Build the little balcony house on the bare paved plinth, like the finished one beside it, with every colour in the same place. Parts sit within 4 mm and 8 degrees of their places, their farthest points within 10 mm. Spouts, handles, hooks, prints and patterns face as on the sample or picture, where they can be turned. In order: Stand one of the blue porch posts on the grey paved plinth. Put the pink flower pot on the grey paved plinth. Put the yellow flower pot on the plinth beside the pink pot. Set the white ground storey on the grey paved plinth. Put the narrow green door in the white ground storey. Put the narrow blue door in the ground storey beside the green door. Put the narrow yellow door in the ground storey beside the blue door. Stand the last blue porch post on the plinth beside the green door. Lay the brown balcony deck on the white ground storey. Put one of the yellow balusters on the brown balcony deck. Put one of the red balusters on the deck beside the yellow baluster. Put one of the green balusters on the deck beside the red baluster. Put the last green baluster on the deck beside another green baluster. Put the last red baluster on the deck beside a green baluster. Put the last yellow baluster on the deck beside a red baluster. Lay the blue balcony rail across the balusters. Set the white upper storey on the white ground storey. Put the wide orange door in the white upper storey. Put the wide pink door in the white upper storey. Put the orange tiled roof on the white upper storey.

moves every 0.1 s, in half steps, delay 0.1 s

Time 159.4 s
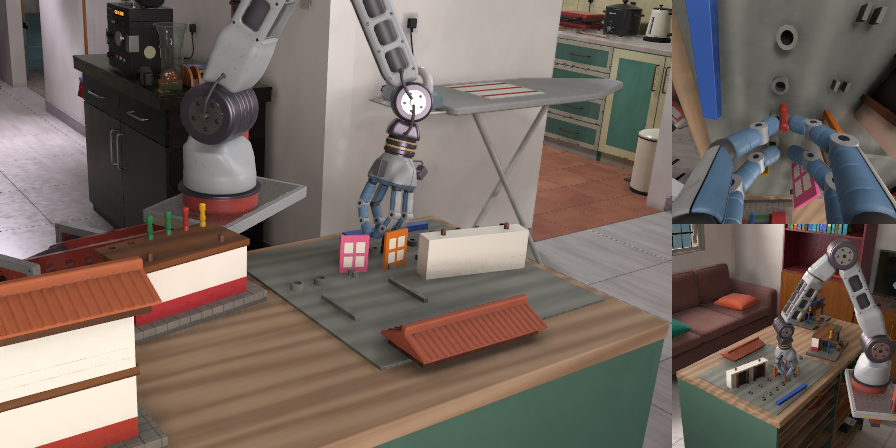C519 R526638628481597482570500428008t519488647i518512647m482510647r482488646e489498658

Rt500508496i500487494m500490495r500509496
Rt500510496i500487495m500490495r500510496
Ri500487495m500492496r500508497
hold
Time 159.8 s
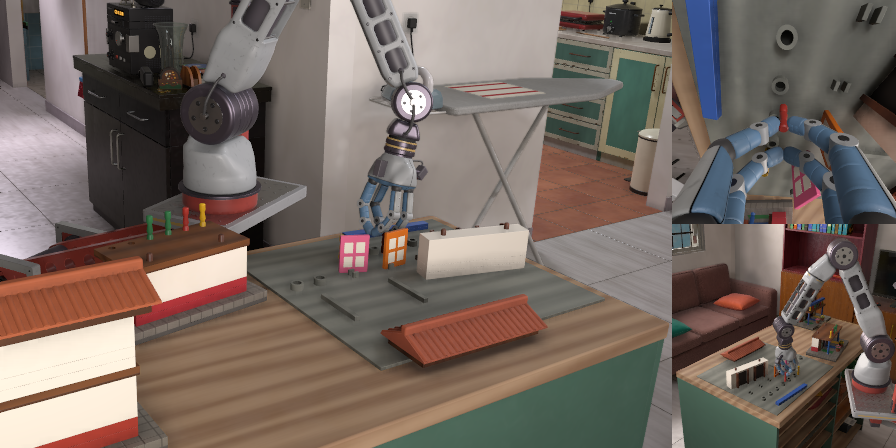C519 R526638628481597482570500428005t519490646i518511646m482505644r482493644e489498658

hold
R498486500i500486494
R494470496
R487450487
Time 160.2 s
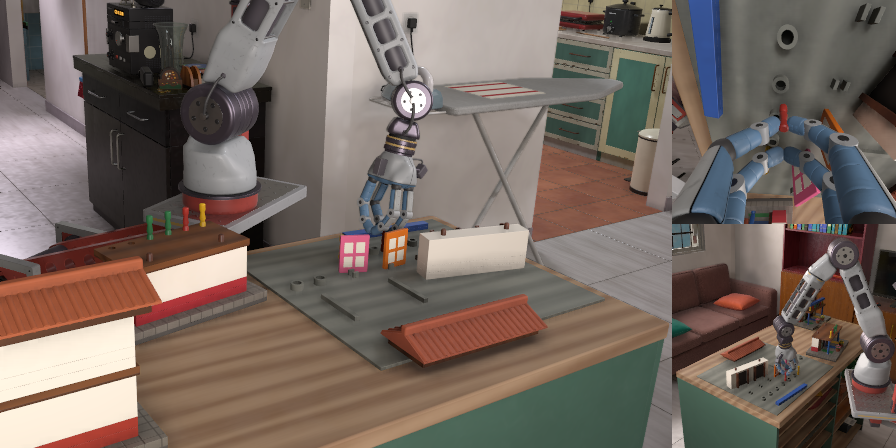C519 R526636628481597482570500428005t519490646i518511646m482505644r482493644e488498658

R480442471
R466436452
R453440435
R441446426i500487495
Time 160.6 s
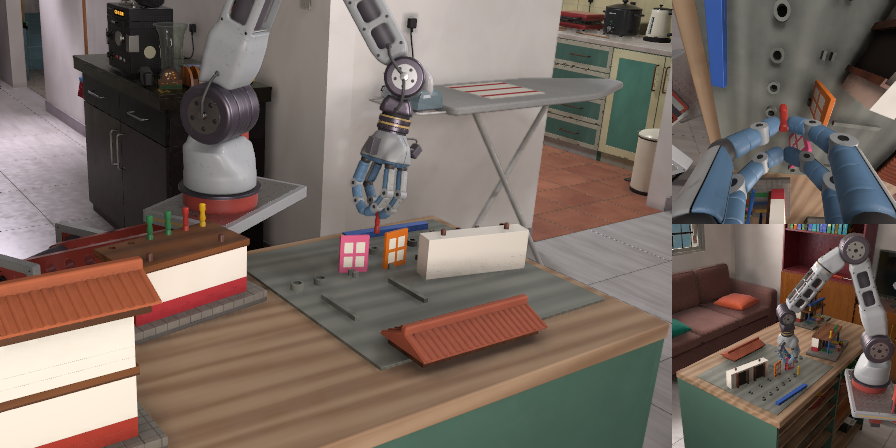C519 R519623619482597483570500428005t519489646i518511646m482505644r482493644e474492660

R434454425
R428462425
R423468427
R417474430
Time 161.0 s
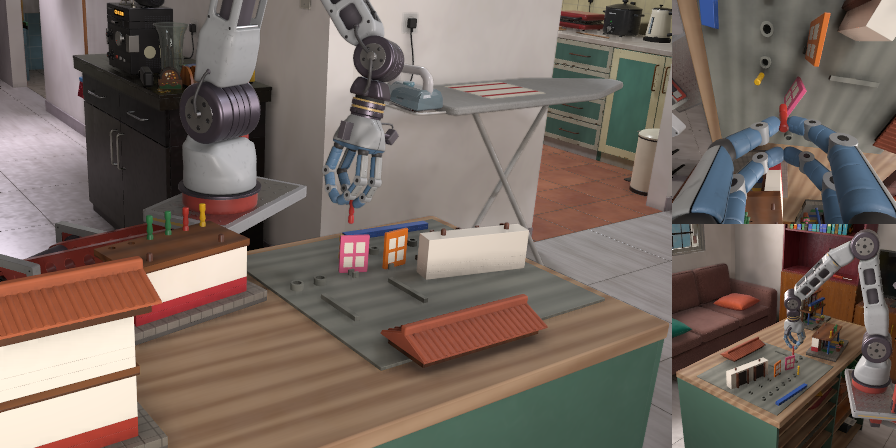C519 R505614603482597483570500428005t519490646i518511647m482505644r482493644e463489659

R413474436i500488495m500494498r500506498
R409474440500500500500
R406474447
R402474453
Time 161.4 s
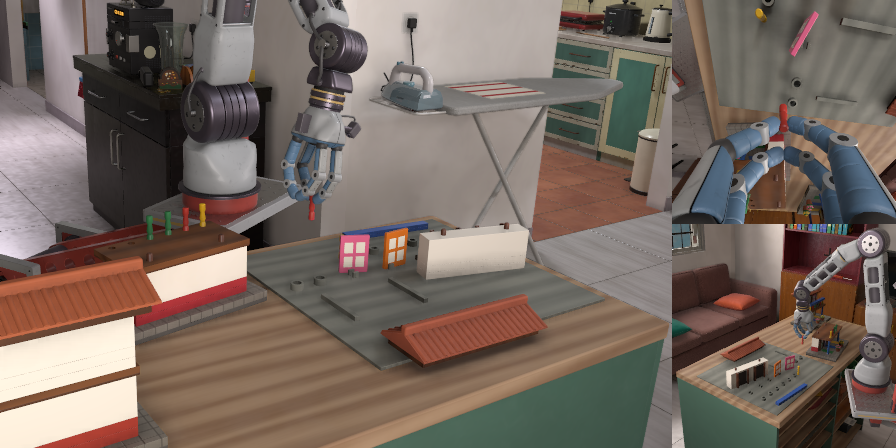C519 R488610592482597483570500428005t519490646i518511647m482505644r482493644e456488660

R401474459t500508497m500495497r500505497
R399472465i500489495r500504498
R398472469t500507497m500496498
R396470473
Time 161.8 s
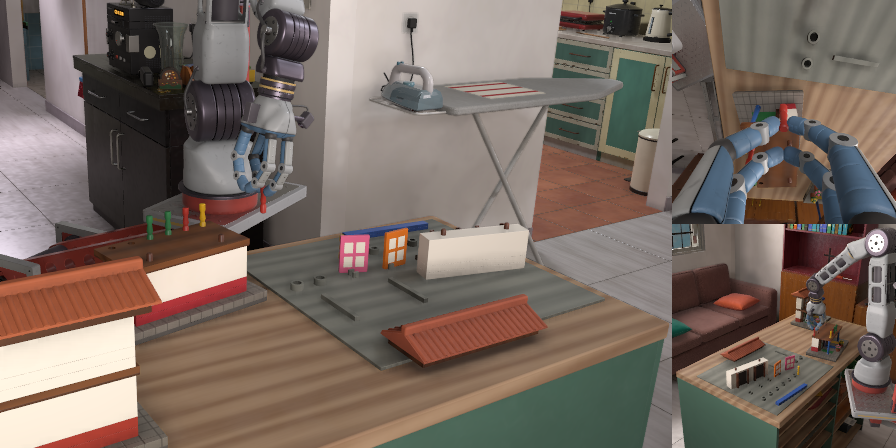C519 R465603583483597483570500428005t519489646i518511646m482505644r482493644e447487665

R398472471
R403470461500500500500
R408472448
R409478440
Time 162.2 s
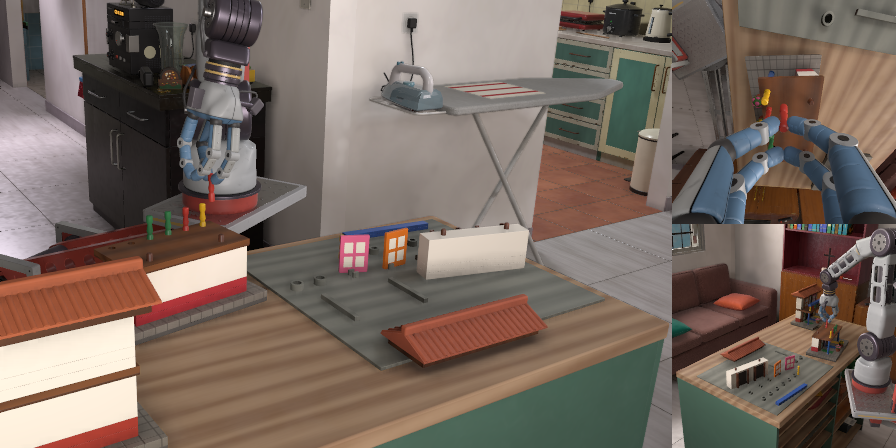C519 R444597575483597483570500429005t519489646i518511646m482505644r482493644e444486666

R409482440
R409492440
R414502444
R435518457
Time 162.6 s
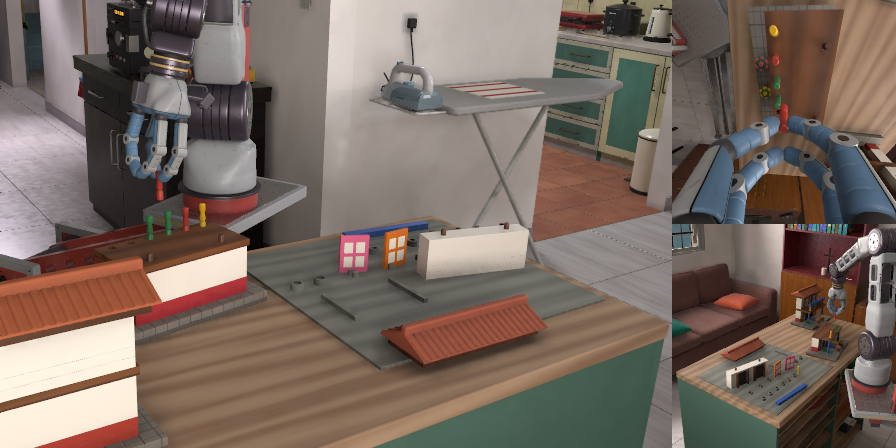C519 R425596563483597484570500429005t519489646i518511646m482505644r482493644e442488656

R458528473
R481546487
R491556493t500508497m500495498r500505498
R498554498
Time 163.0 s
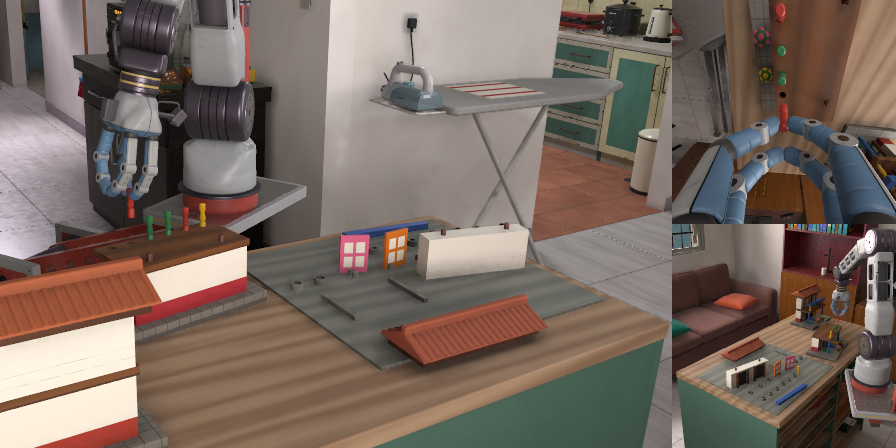C519 R420604559483597483570500429005t519489646i518511646m482505644r482493644e440490647

R500540500
R500520502500500500500
hold
R500500500
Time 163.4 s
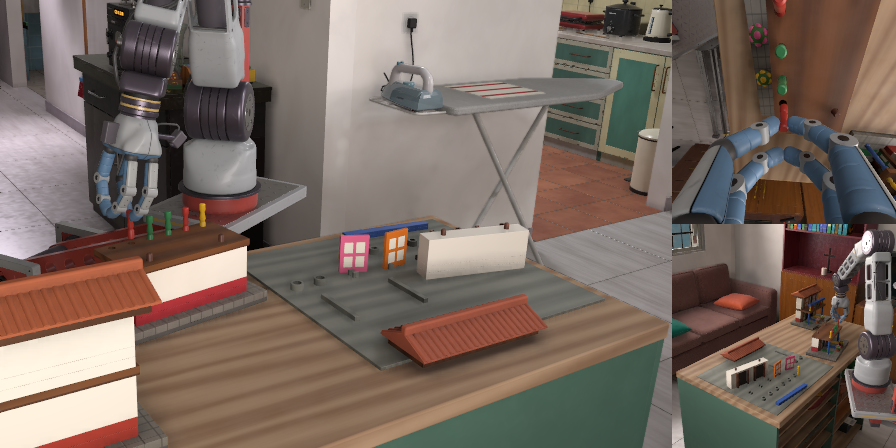C519 R419609559483597483570500429005t519489647i518511646m482505644r482493644e440491644

Ri500490496m500496498r500504498
hold
R500504500
R500508500
R500510500
R500510500
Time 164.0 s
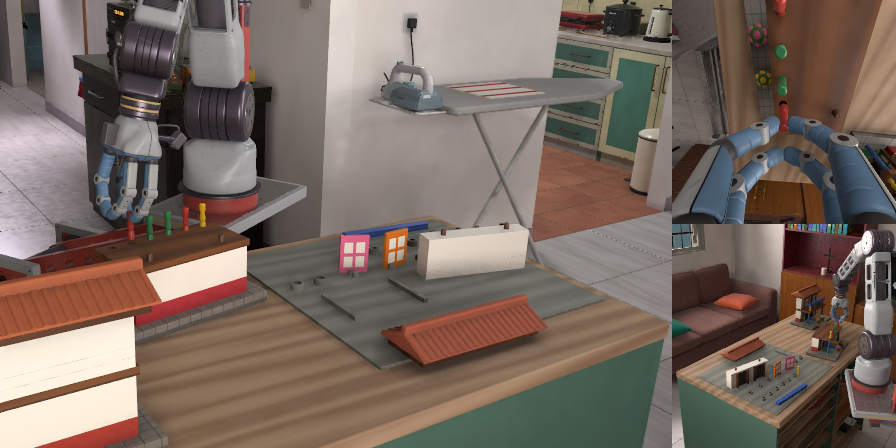C519 R419611559483597483570500428005t519489647i518511646m482505644r482493644e439491644

R500512500
R500512500
R500512500
R500512500
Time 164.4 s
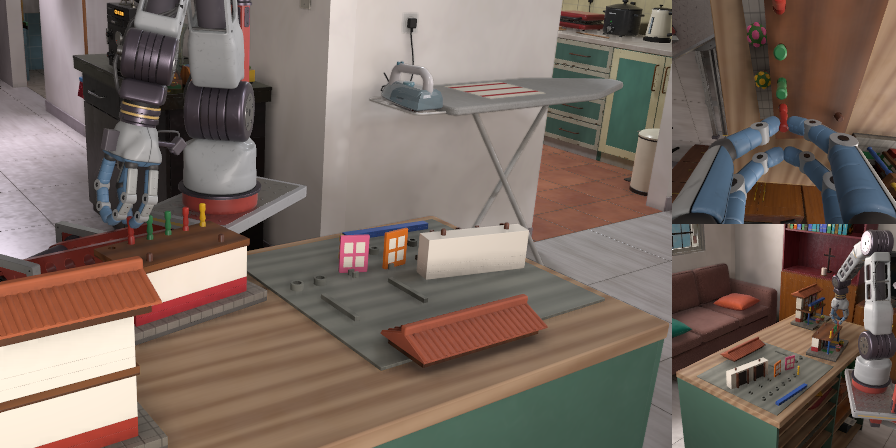C519 R419613559483597483570500428005t519489647i518511646m482505644r482493644e439491642

hold
hold
hold
Rt500506498i500493498m500497499r500503499
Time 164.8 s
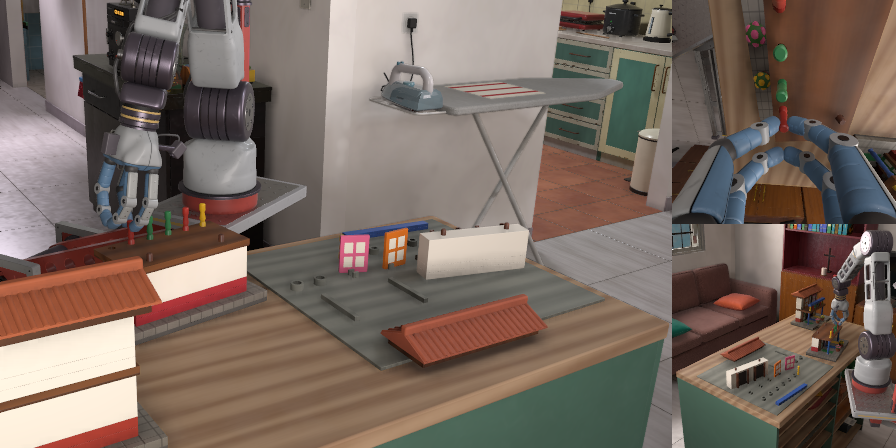C519 R419614559483597483570500429005t519489647i518511647m482505644r482493644e439492642

R498500500t500502499i500497499m500499499r500501499
Rt500499500i500501500m500501500r500499500
R500500500
Rt500499500m500501500r500499500
R500498500t500499500i500501500m500501500r500499500
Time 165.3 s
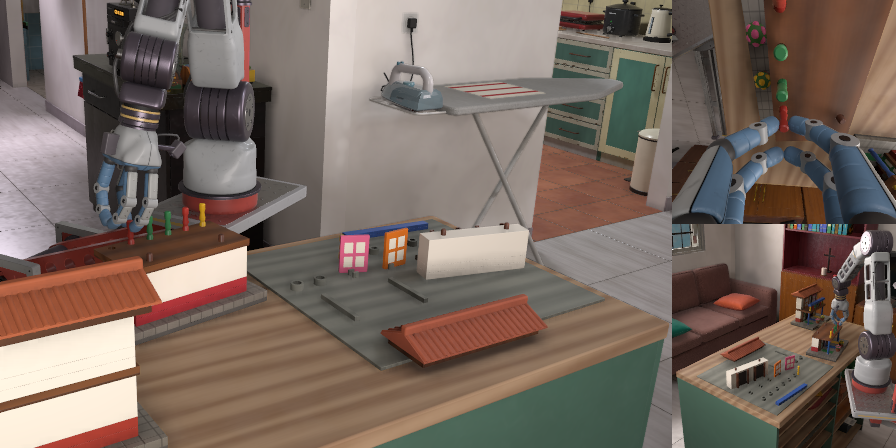C519 R419614559483597483570500429009t519488647i518513647m482507644r482492644e439492642

R500490500t500497500i500503500m500503500r500497500
R500478502t500493500i500507500m500508501r500492501
R504470504m500510502r500491502
R509468507m500509502
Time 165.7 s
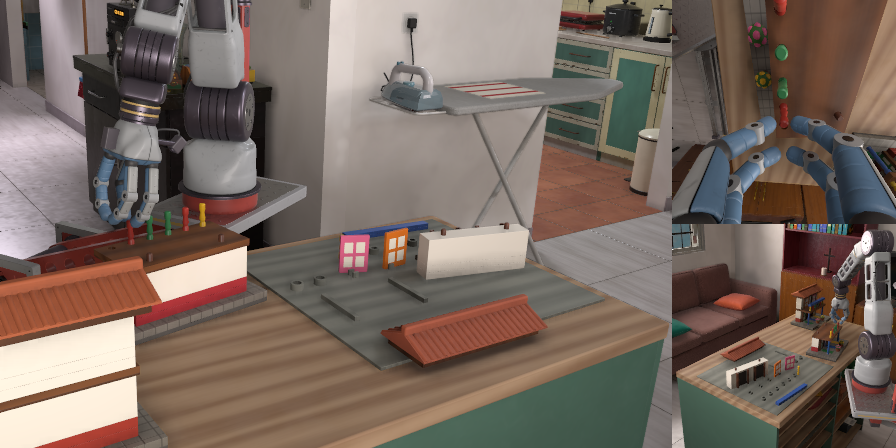C519 R420610559483597483570500429020t519482647i518518647m482513645r482485645e440491644

R525468516500502500500m500506501r500496501
R542468529500506500500
R565478545500508500500r500498501
R580490558500510500500
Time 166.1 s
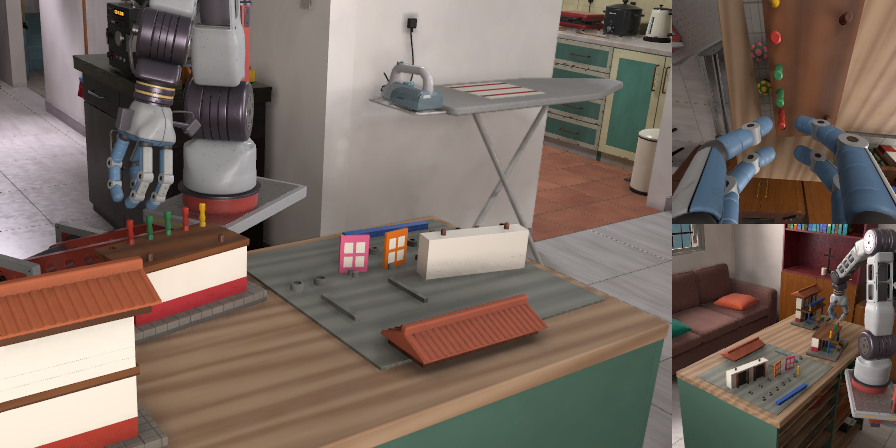C519 R428604565482597484567500426023t519480647i518520647m482519646r482481646e442488653

R589500564500510500500
R591506566500510500500
R591514564500510500500
R591516564500512500500
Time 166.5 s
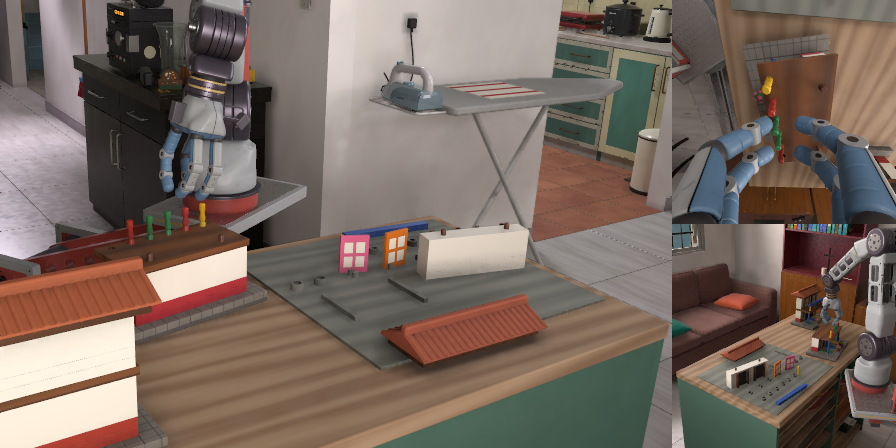C519 R447605578480597485562500421023t519480647i518520647m482519646r482480647e445487663

R589518564500512498500
R589516564502510498500
R589518564502510500500
R591518562500510500500
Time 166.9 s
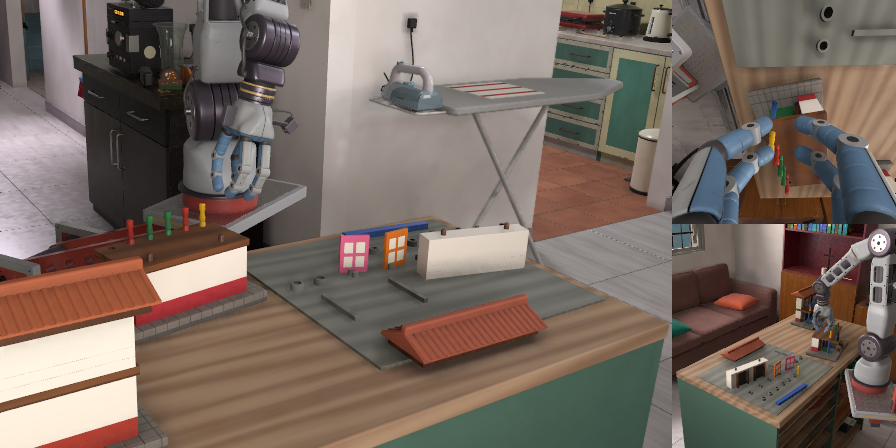C519 R465608592478597486555500417023t519480647i518520647m482519646r482480647e447486666

R593518560500510498500
R594518555502510498500
R594522553502512498500
R594528555502512500500
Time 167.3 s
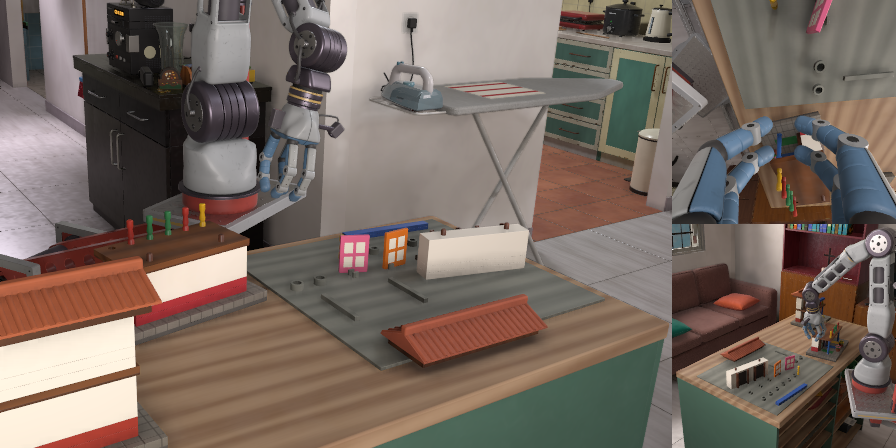C519 R484612604477597487549500413023t519480647i518520647m482519646r482480647e453487665

R588536558502510500500
R582544558502508498500
R566556553500508498500
R549564543500506498500
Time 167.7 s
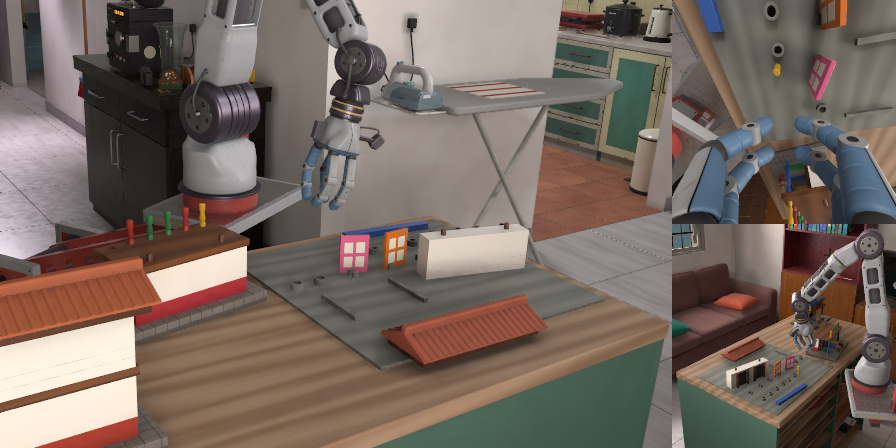C519 R499619615476596489544500410023t519480647i518520647m482519646r482480647e461489661

R528560526502504500500
R513546513
R506526504
R502508500500500498500
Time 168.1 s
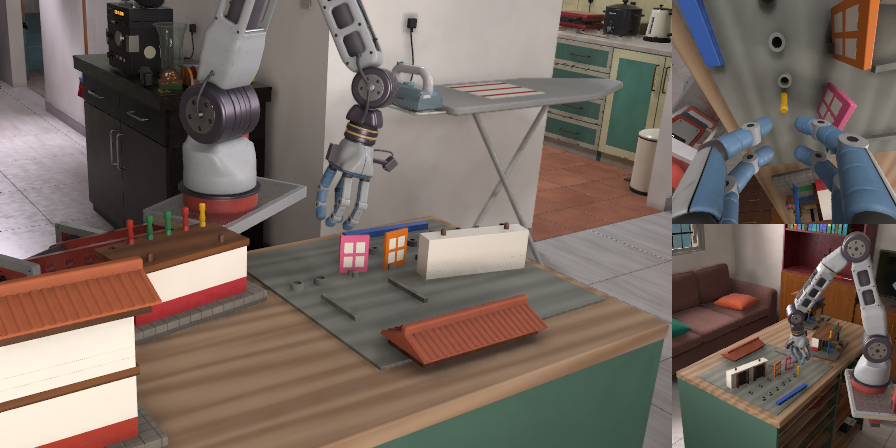C519 R504631620475596490541501409023t519480647i518520647m482519646r482480647e474492656

R500500498
hold
hold
hold
R500506500
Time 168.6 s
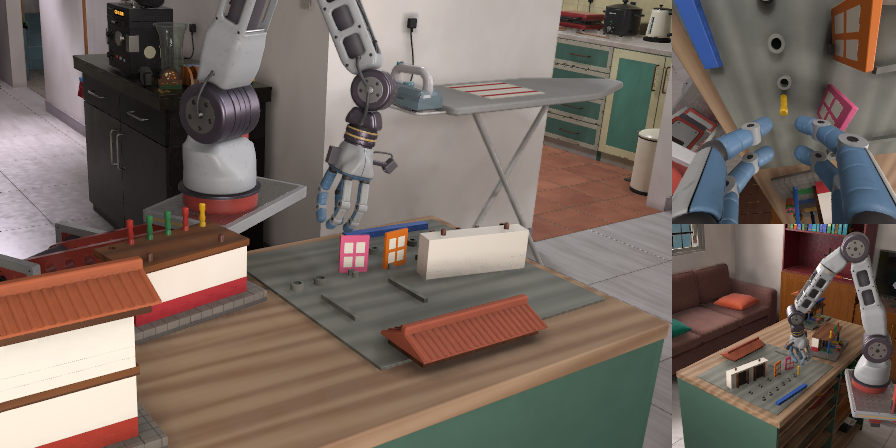C519 R504631619476597490541500409023t519480647i518520647m482519646r482480647e473492656

R500512500
R500520500
R500524500
R500528500
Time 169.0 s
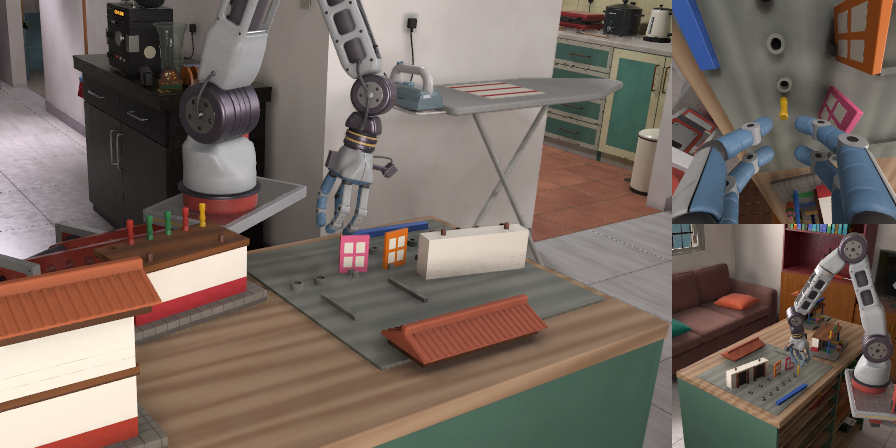C519 R504634619476597490541500409023t519480647i518520647m482519646r482480647e476494654

R500526500
R500516500
R500506500
hold
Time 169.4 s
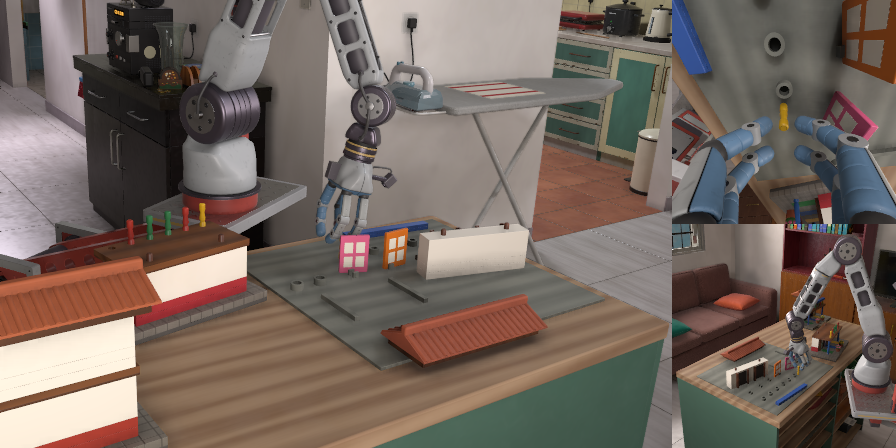C519 R504638619476597490541500409023t519480647i518520647m482519646r482480647e479495652

hold
Rt500504500i500496500m500497501r500504500
Rt500506500i500494500m500496501r500506500
R500500498m500495500
Rt500506500i500494500m500494500r500506500
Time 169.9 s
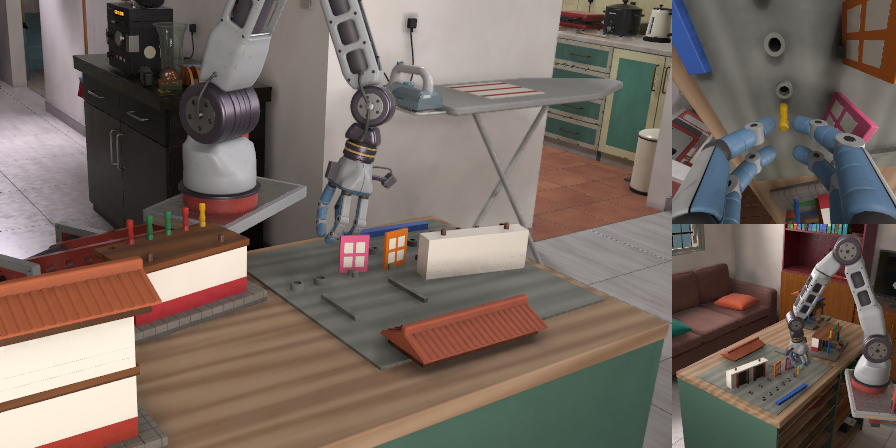C519 R504638619476597490541500409013t519486647i518515647m482516647r482485647e479495652

Rt500503500i500497500m500496500r500503500
Rt500504499i500493498m500493498r500507498
Rt500507496i500488495m500489495r500511495
Rt500509496i500486494m500488494r500513494
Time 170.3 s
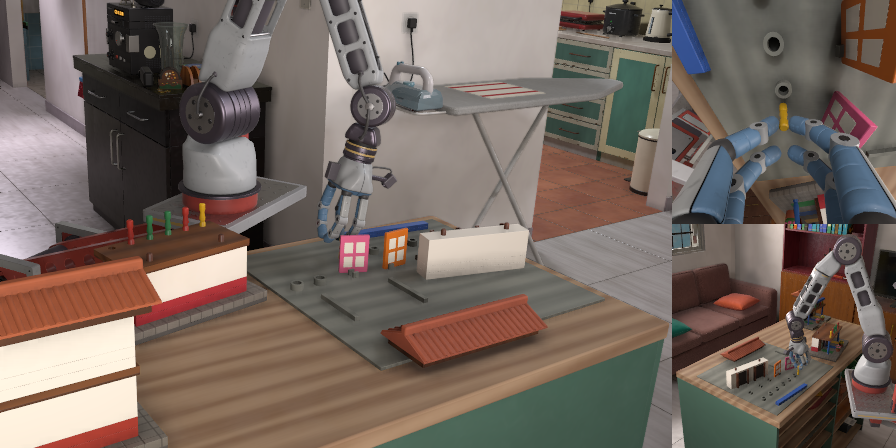C519 R504638619476597490541500409007t519489647i518511647m482508645r482492645e479495652

Ri500488495m500492496r500508496
Rt500509497i500487495m500493497r500508497
hold
hold
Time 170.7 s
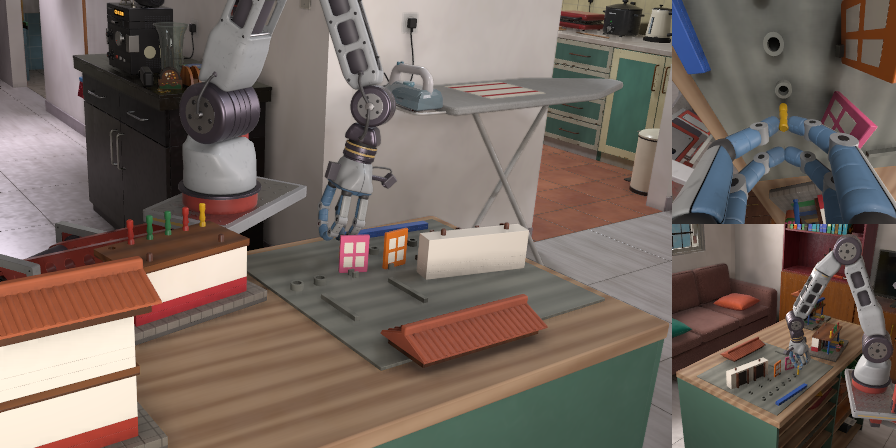C519 R504638619476597490541500409005t519489646i518511646m482506644r482494644e479495652

hold
R498486500t500508496i500489495r500506497
R496468496t500507497m500495498r500505498
R485450487i500490496
R474440476
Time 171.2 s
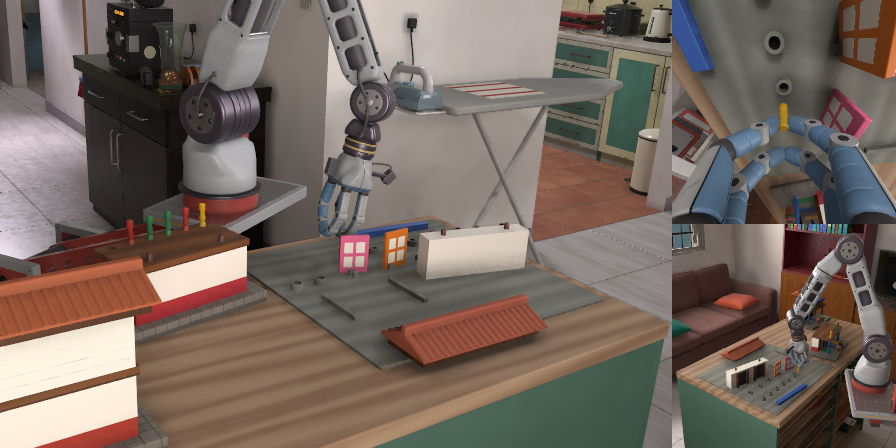C519 R504634619476597489542500409006t519489646i518511646m482507644r482494644e474493655

R457434461
R442434448500498500500
R428440443
R420448444
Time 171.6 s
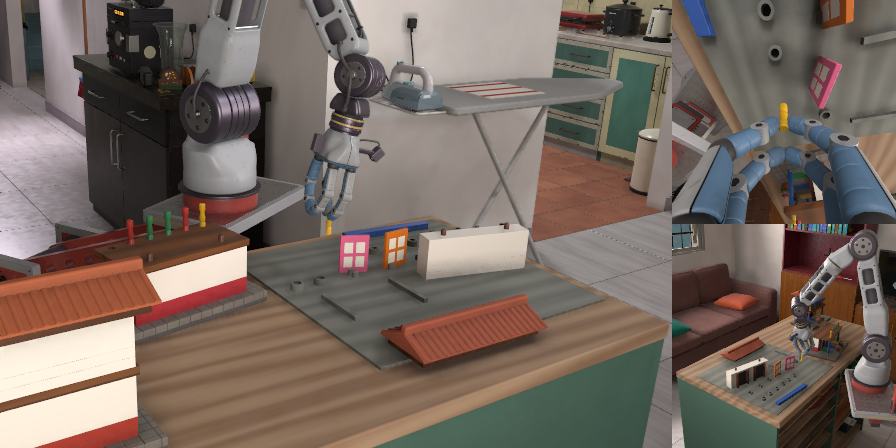C519 R494620610477597490542500409006t519489646i518511646m482507644r482494645e460488660

R414454446500498502500
R410458448
R410462446498496500500
R412464442
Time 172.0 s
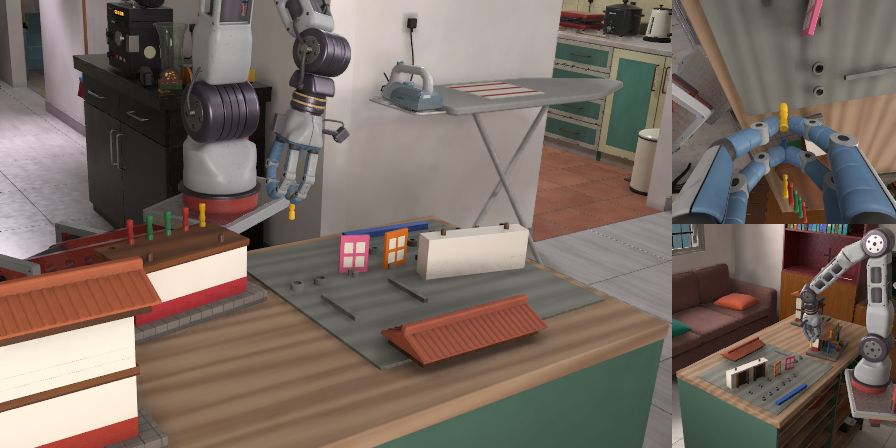C519 R476611599477597490543501410006t519489646i518511646m482507644r482494645e450487665

R413464440500498502500
R413464438500498502500
R413464438
R413464438498498502500
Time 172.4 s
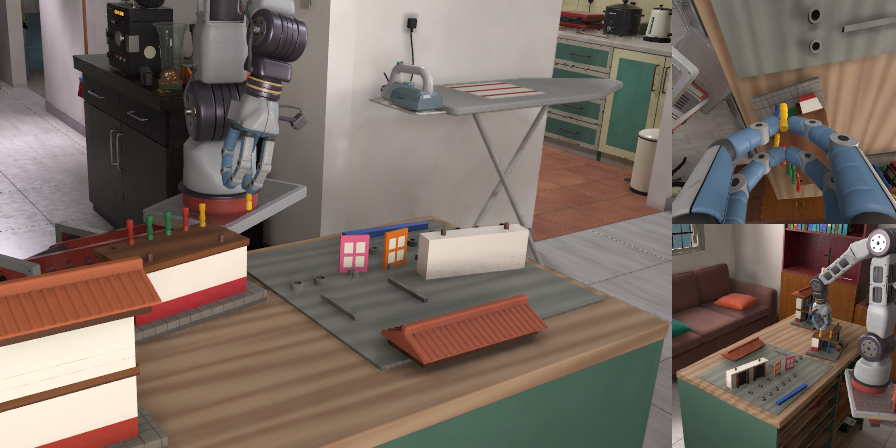C519 R458603586478597489545500411006t519489646i518511646m482507644r482494645e446487666

R415464438500496502500
R415464438
R413468436
R411472436498498502500
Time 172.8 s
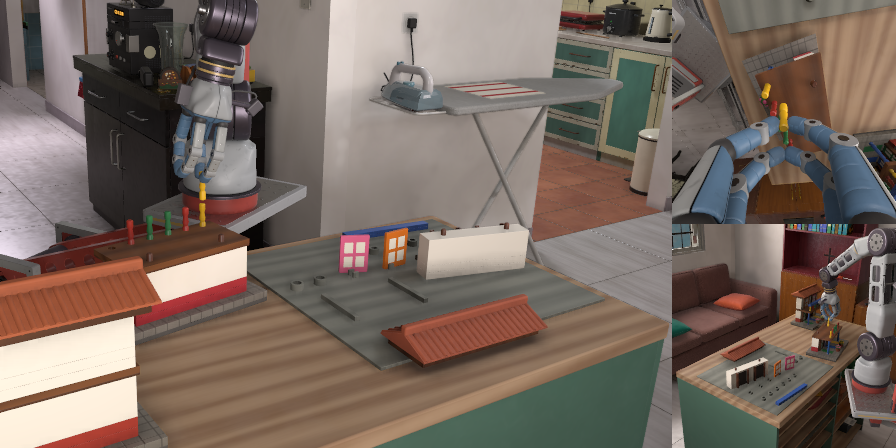C519 R440596573478597489547500412006t519489646i518511646m482507644r482494645e444487661

R411482436
R413496438500496502500
R422520443
R432540451
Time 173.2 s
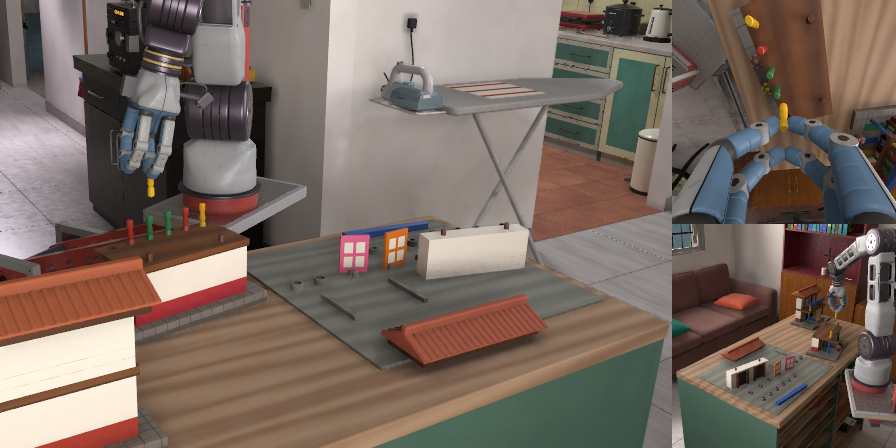C519 R422593560478597489548501413006t519489646i518511646m482507644r482494645e441489650

R453558465
R470566478498498500500
R487558491
R496542496
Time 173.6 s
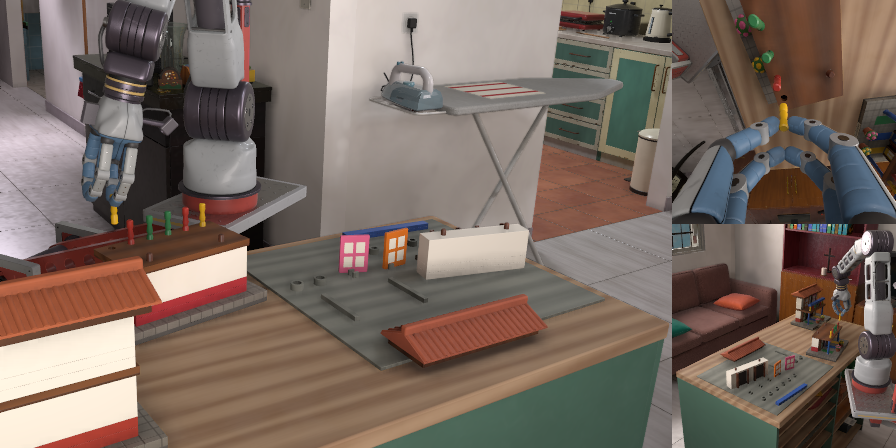C519 R413605554479597489549501413006t519489646i518511646m482507644r482494645e438493639

R500520500
hold
hold
hold
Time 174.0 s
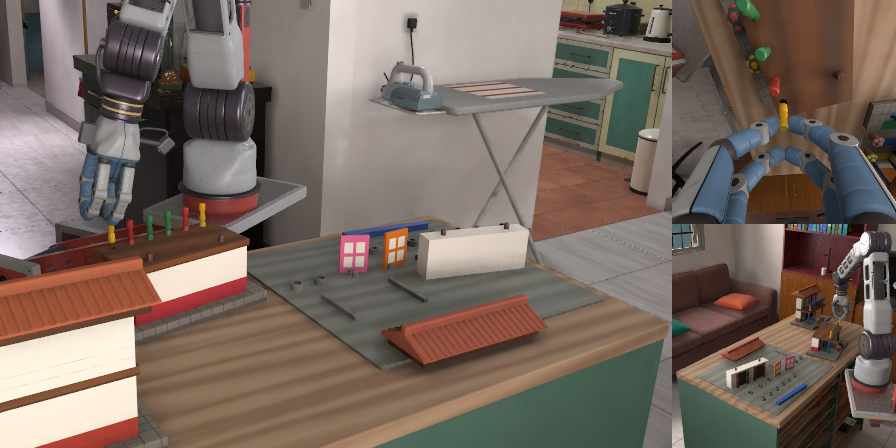C519 R412609554478597488549500413006t519489646i518511646m482507644r482494645e438493638

R500504500
R500508500
R500512500
R500512500
R500512500
